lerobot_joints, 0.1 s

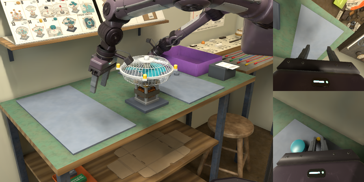R joints 69 42 -118 42 1 12 -77, 725 -425 24, 73 14 -67, 19 -98 0, 15. L joints 112 50 -126 85 -57 7 -59, 609 336 198, 29 -2 -96, 9 100 0, 60. Torso joints 779. Base. Camera 144 1151 589, 33 -85 -41, -93 -36 -1
{"right_j1.pos": 68.8, "right_j2.pos": 42.2, "right_j3.pos": -117.5, "right_j4.pos": 41.9, "right_j5.pos": 1.3, "right_j6.pos": 11.7, "right_j7.pos": -77.0, "right_grip.pos": 13, "left_j1.pos": 112.4, "left_j2.pos": 50.4, "left_j3.pos": -126.0, "left_j4.pos": 85.0, "left_j5.pos": -57.4, "left_j6.pos": 6.8, "left_j7.pos": -59.4, "left_grip.pos": 54, "t1.pos": 778.5, "forward.pos": 0.0, "left.pos": 0.0, "turn_left.pos": 0.0}

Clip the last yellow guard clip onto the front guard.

{"right_j1.pos": 71.5, "right_j2.pos": 44.8, "right_j3.pos": -118.1, "right_j4.pos": 46.7, "right_j5.pos": 0.0, "right_j6.pos": 10.5, "right_j7.pos": -77.9, "right_grip.pos": 0, "left_j1.pos": 112.4, "left_j2.pos": 50.5, "left_j3.pos": -126.0, "left_j4.pos": 85.1, "left_j5.pos": -57.5, "left_j6.pos": 6.8, "left_j7.pos": -59.4, "left_grip.pos": 54, "t1.pos": 778.5, "forward.pos": 0.0, "left.pos": 0.0, "turn_left.pos": 0.0}
